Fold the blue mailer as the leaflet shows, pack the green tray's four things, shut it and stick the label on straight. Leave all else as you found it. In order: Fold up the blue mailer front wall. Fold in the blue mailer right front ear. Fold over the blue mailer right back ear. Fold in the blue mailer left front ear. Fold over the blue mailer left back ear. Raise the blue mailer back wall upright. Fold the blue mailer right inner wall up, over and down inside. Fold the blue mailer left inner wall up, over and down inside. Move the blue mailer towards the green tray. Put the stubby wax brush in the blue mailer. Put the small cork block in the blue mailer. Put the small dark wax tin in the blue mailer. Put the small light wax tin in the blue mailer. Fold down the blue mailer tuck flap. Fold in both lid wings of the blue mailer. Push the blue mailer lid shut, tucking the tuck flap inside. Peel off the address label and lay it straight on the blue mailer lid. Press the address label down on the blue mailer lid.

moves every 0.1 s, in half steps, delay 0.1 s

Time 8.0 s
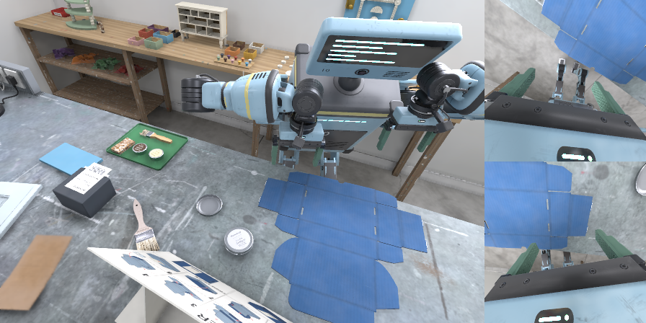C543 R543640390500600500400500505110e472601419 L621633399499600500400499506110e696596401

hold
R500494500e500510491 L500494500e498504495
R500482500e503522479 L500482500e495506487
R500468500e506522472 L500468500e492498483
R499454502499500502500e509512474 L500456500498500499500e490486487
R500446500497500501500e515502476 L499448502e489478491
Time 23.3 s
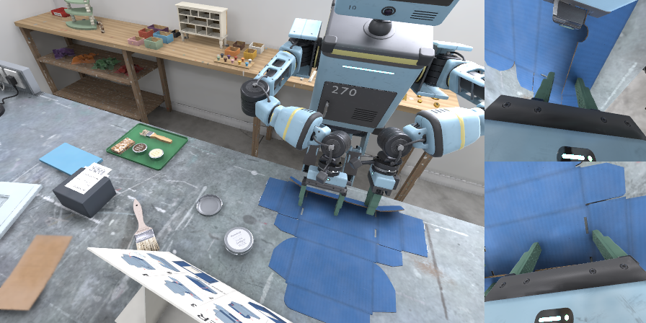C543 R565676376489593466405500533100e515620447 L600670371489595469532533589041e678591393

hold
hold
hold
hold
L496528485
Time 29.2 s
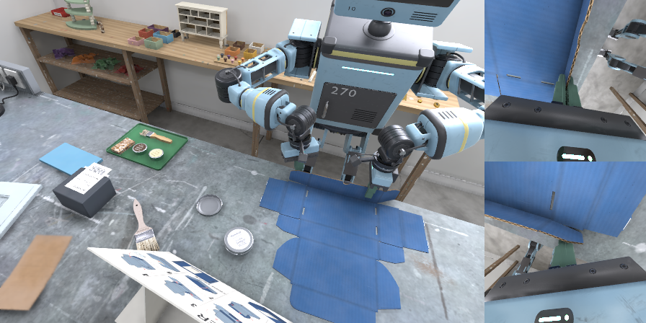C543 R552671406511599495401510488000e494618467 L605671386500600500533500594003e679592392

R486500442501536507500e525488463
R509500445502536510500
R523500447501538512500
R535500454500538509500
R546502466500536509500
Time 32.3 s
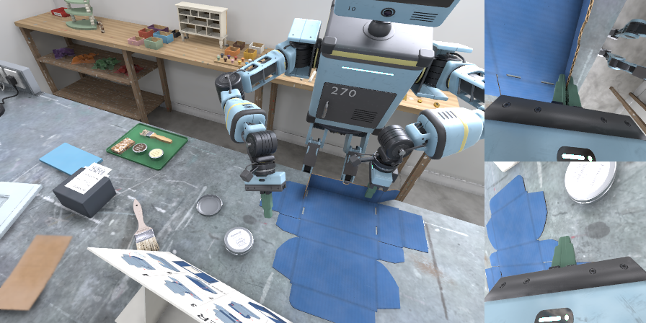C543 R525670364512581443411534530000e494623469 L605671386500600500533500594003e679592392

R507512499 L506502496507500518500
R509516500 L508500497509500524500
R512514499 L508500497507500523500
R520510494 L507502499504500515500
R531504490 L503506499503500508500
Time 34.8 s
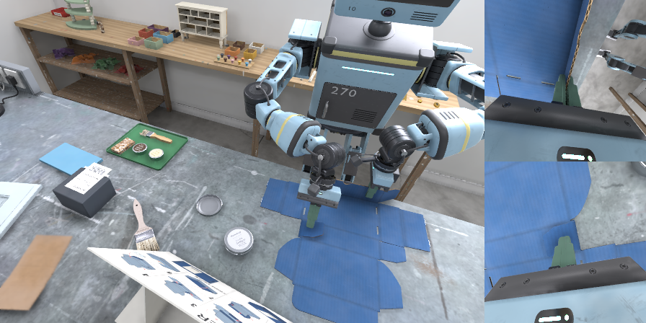C543 R556674358486590459405500533000e519620444 L606671386499600501533500595003e680592392

R503514499
R500506500
R495466502496498500500e484478506
R488422508492496503510e471456511
R493410525503480503507
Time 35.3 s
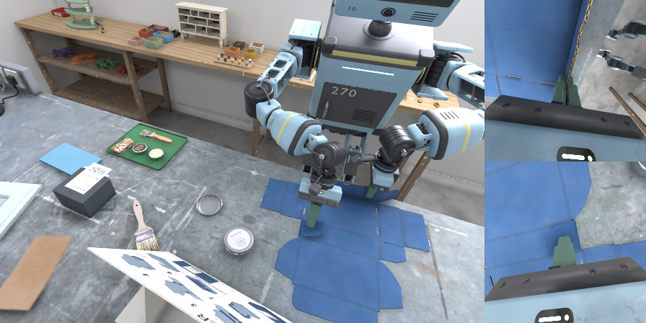C543 R555667359486589456405500531006e516616445 L606671386499600501533500594003e679592392

R507434544521460503504
R523460563539440502500
R532476575551424503508
R535486583556416503500
R537490584551414503507
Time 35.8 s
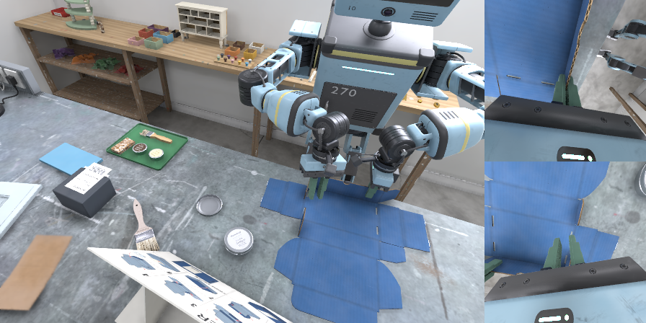C543 R560656376499599485403496474016e514608446 L606671386499600500533500594003e680592392

R537498580533408506500e504490495
R537506573512402503507e488496508
R536514571504402502500e481506513
R536514562503410499500e486508511
R522512538503442499500
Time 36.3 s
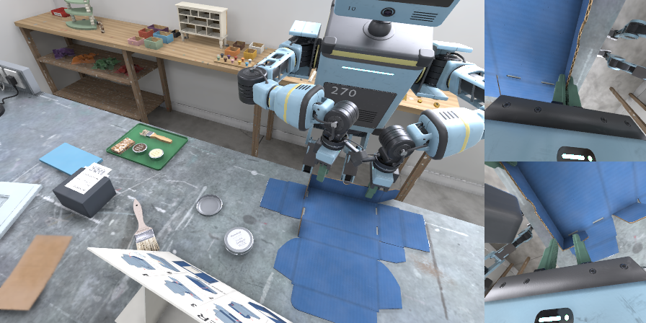C543 R570657396500600500458500409030e512608447 L606671386499600500533500594003e679592392

R509504515500476500500
R503504503500494500500
hold
hold
R499540497
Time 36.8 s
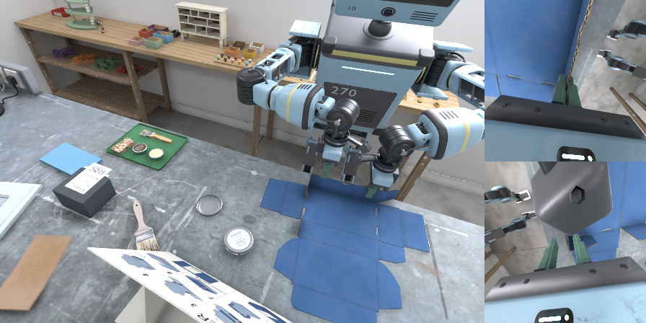C543 R571658398500600499468499405030e511609448 L606671386499600500533500594003e679592392

R497576497500498500494
R497572497
R499540497500498500474
R501518498
hold
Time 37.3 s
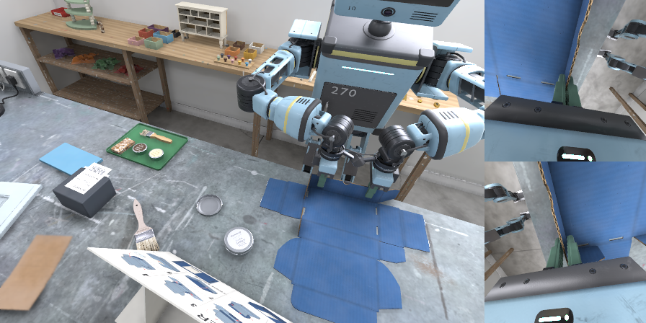C543 R571671398500600500469500405003e512616448 L606671386499600500533500594003e679592392

hold
L500508500499500497513
hold
hold
R498502499
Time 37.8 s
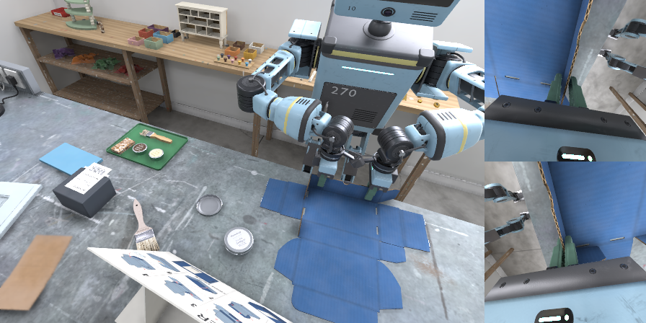C543 R571671398500600500469500405002e512616448 L606672386500600500533500595016e679593392

L500492500500498500500
L502454501501484503500
L507420503503466503495
L523430512507444505500e540460509
L541466520508428508496e557470510
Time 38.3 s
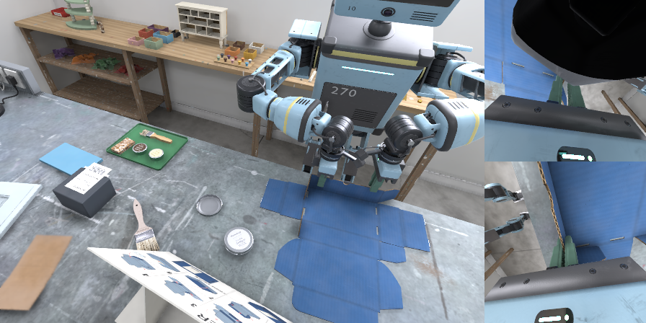C543 R571671397500600500469500405002e512616448 L607661387498600501516499599011e682588393

L552488525509418509500e568484510
L556498527509416509495e573492513
L554508526509418509500e572498514
L549516522508426506500e562502514
L529542513505454502500e531520503
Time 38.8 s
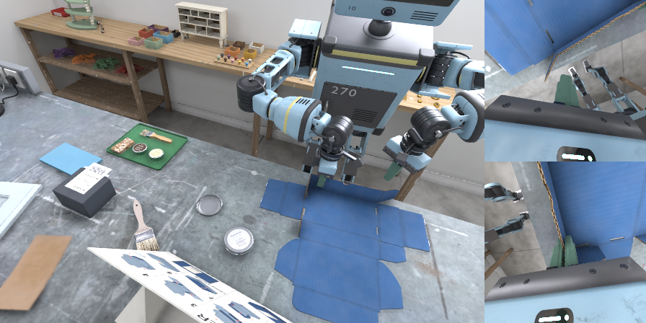C543 R571671397500600500469500405002e512615448 L621659394488599504445490583000e700583397

L511564505502482501500e507526494
L502552501
L500522500
hold
L500502500
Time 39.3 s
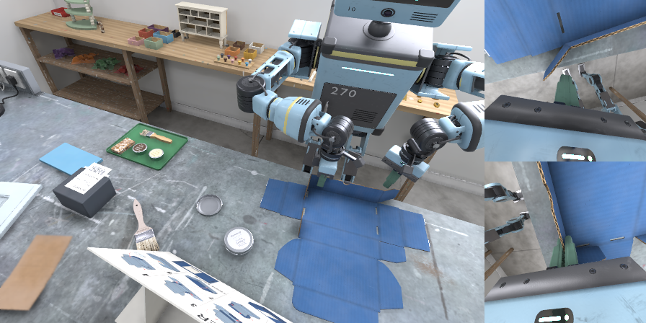C543 R571671397500600500469500405002e512616448 L623669395487599504434488574000e703588396

hold
hold
L507510479
L510518457500496500500
L510514432499486497500
L505506419498476495500
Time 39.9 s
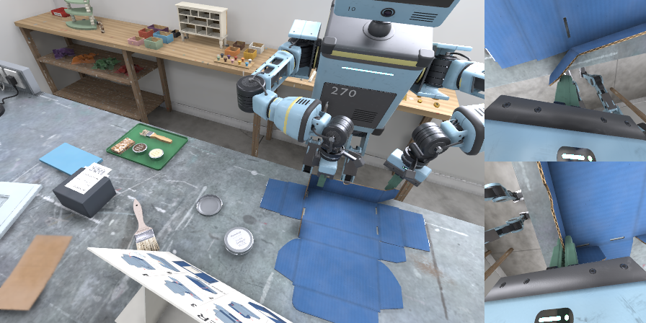C543 R571671398500600500469499405002e512616448 L625671389487599504433488573000e704590396

L490506428498470495500e466500492
L474502445496466494500
L458498462495462491500
L450498474495462491500
L442498488496462494500
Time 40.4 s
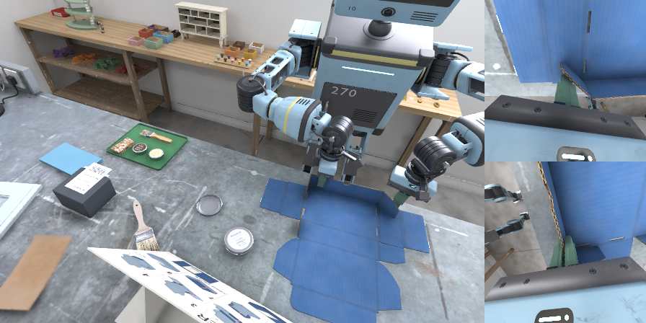C543 R571671397500600500468500405002e512616448 L619671374494600498413495550000e691589393

L443498501496464494500
L446500518498478495500e436490500
L451500531499492497500
L464500537
L478500536
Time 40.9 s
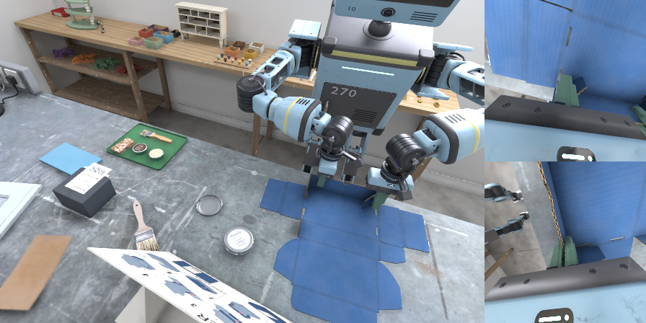C543 R571671397500600500469500405002e512616448 L605671377499600495405500531000e676588393

L488502532
L492502527
L496500518
L499498502
L503490460
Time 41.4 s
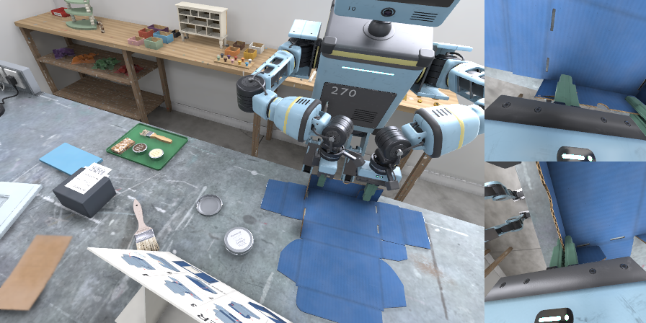C543 R571671398500600500471500404002e512616448 L603671383499600495405500531000e675587394

L508480418499500502500
L511476400493498512500e521500498
L516478400484496521500
L535482402475494533500
L557488401471494542500
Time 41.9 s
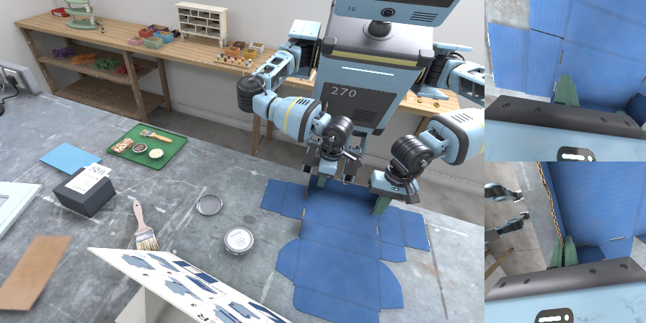C543 R571671398500600500469500405002e512616448 L605667364491599489405494530000e680588393

L569490404466492546500
L566492405467492545500e610528518
L547516414478496530500e559534511
L527542424488498517500e513540499
L510538452e497530497
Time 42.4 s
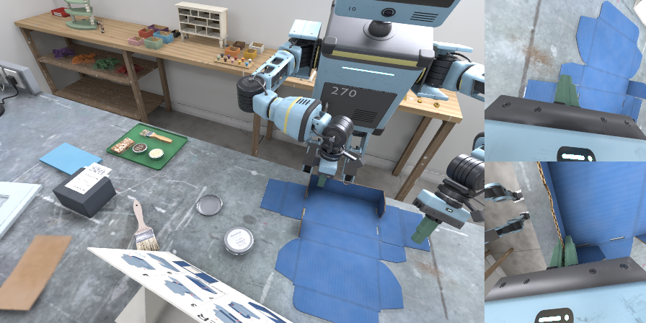C543 R571671398500600500469499405002e512616448 L621667337458583463410467529000e706597396

L503518479
hold
L500500500
hold
hold
R498500499498502490500 L496506500
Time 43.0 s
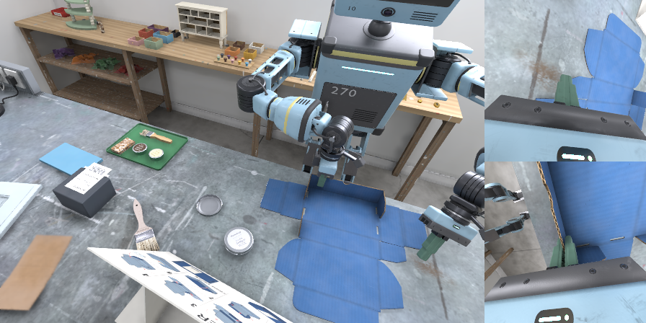C543 R571671398500600500469500405002e512616448 L622670332456581462411466529000e705599395

R496496500494502480500 L494512499
R496494500491502476500 L492516499
R496494500493502477500 L489514500
R497498501496500485500 L481508505
R500500500498500495500 L470502509
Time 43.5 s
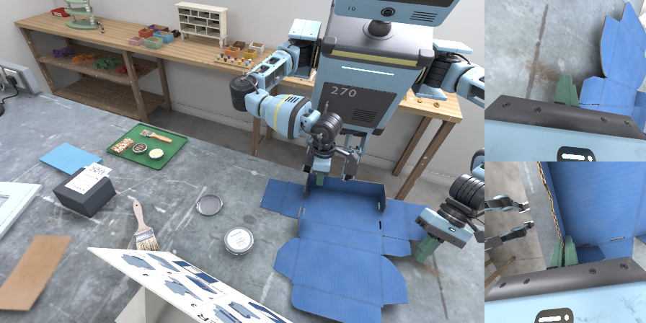C543 R570669398515599495468500405002e505618454 L620673333456582462411466529000e702601394

R504504500502500505500 L473500512
R505506498506500511500e517486481 L486500511
R505508498507500514500 L495504507500502500500
R505508498504500515500 L496510505
R505508498503500512500 L492510503
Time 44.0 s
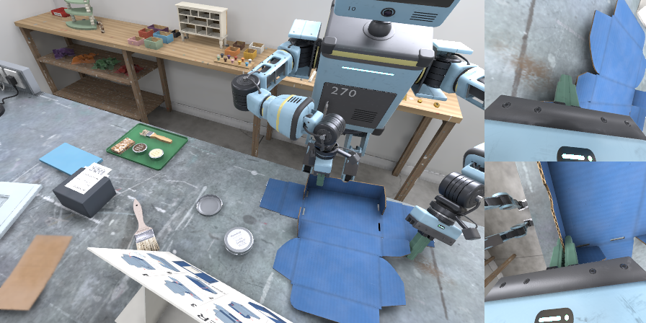C543 R571670397506600498468500405002e510616450 L615674335456582462411466530000e700601394

R504506500502500510500 L489504504
L482484507
L473468512e486478498
L463466525e483472499
L460476537498500499500e477474498
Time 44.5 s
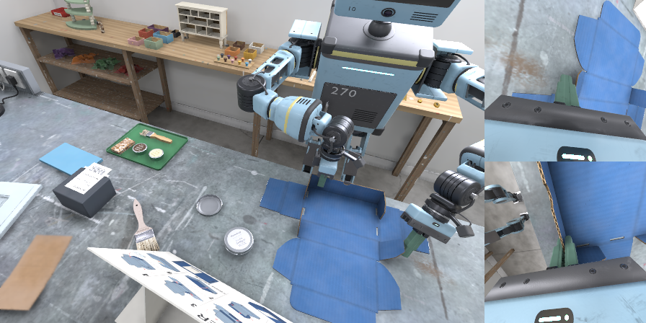C543 R571671397500600500468499405002e512615448 L611672337456582462411466530000e698599393

L460486531496500489500e462478496
L461492520494500480500
L460502515494500473500
L462508512496500470500
L467518511499500473500
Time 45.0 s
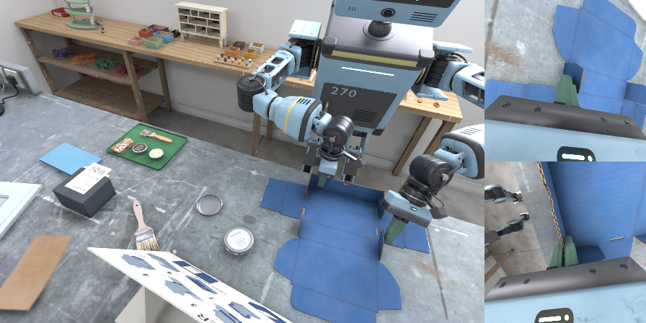C543 R571671397500600499468499405002e512615448 L601668343467585459407478531000e686594392

L472522509500500476500
L482524507501500478500
L487522505500502485500
L492522503501500492500
L495520502502500496500
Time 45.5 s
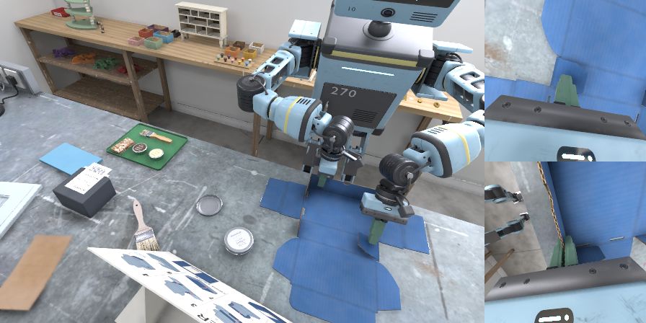C543 R571671397499600500468499405002e512615448 L594674346486590459405499532000e668595393

L497512501503500499500
L497502501e495494502
L505466498495500502500
L515424496490500502526
L532408492497500501500
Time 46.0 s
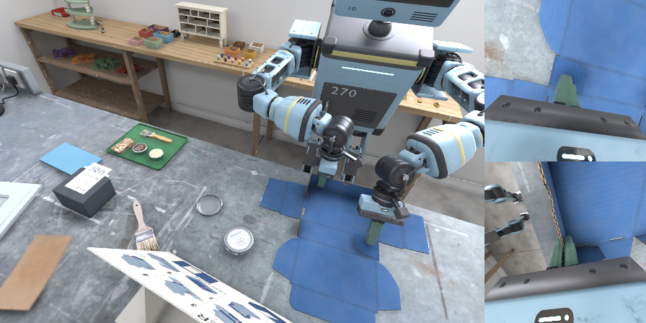C543 R571671397499600500468500405002e512615448 L594670345486589457405500532000e671590393

L540424494507500499500
L530454496507500499500e531472505
L513482499504500500500
L503498499
hold
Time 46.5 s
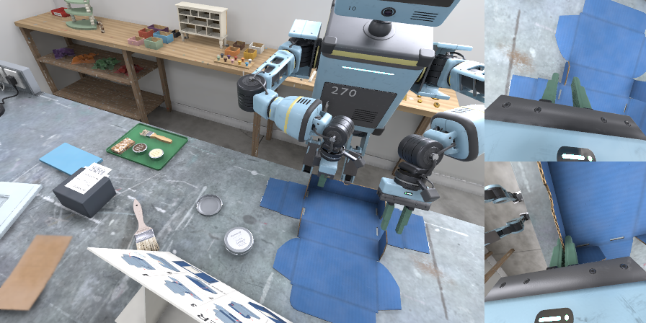C543 R571671397499600499468499405002e512615448 L601657344486591460405500532026e677585394

hold
hold
hold
hold
L495516491500502500497
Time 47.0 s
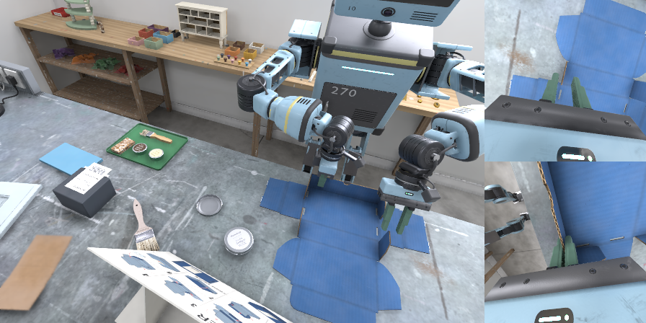C543 R571671397499600500468499405002e512615448 L601657344486591460405500531026e677585394

L492532483500502500496
L489540480
L490534483500502500478
L493522490
hold
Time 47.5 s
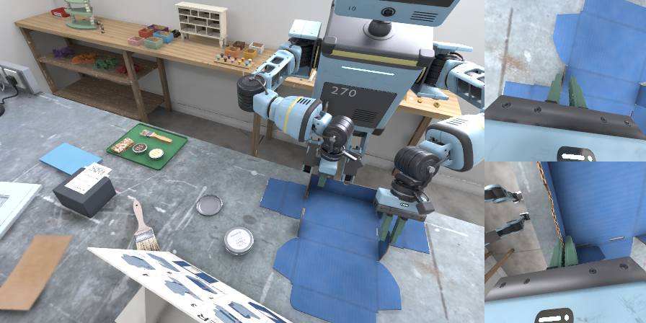C543 R571671397499600500468499405002e512615448 L599664340486591460406500533003e674591393

L498502499
L500502500497500501500
L503496508482498505500
L506492516469498510500e527472503
L508494526471500511500e531472505
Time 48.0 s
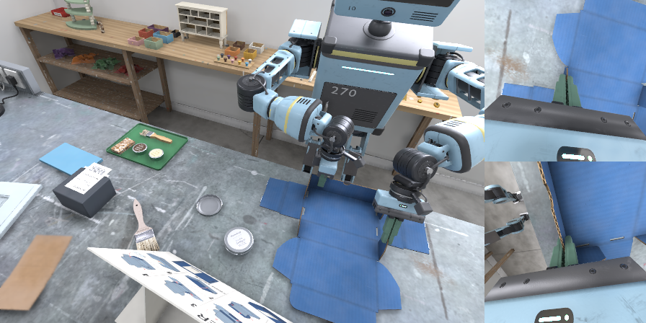C543 R571671397499600499468499405002e512615448 L599664341485588455406501533002e675589393

L512498532483500508500e527482503
L513504541504500500500e516488503
L512512551527502492500e505490502
L509516559540504489500
L507524562546506490500
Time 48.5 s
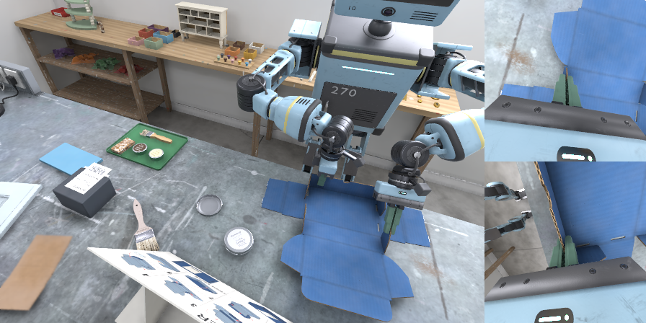C543 R571671399500600502470502405003e512615448 L604663349485585449405502530003e679583394

L509534563549508489500
L509544559547508488500
L505552553542508488500
L504558545535508491500
L501560533514508498500e498524495
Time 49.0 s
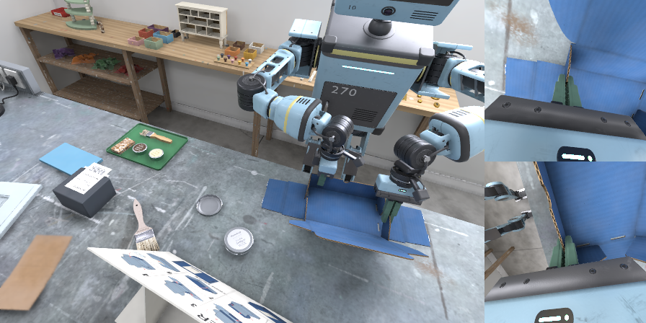C543 R571671399500600501470501405003e512615448 L607667360494597477405501530004e679588393

L500554520491506505500e505506498
L500540511474506508500
R500502491497502501519 L498528504470504509500e509502500
L497520501482502507500e510512498
L497514501
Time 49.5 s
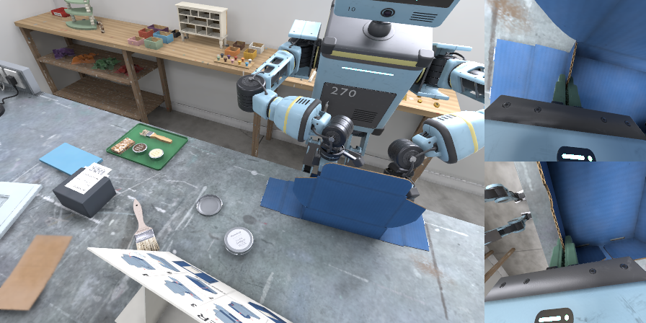C543 R571671398500600501468501405009e512615448 L607674363487592462405500533003e682587393

hold
R498492499
R496456498
R490422498499506497493
R461434498495536487500
